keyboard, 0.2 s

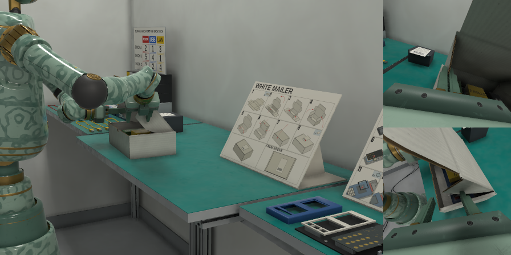R -188 305 1693, -22 71 67, 95 0 31, 60. L -277 317 1926, 88 6 48, 48 -6 -88, 2. Base. Camera 450, 0 20 98, 100 0 0

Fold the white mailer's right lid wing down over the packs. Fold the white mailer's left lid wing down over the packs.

R> d4 r8 s11 L> x2
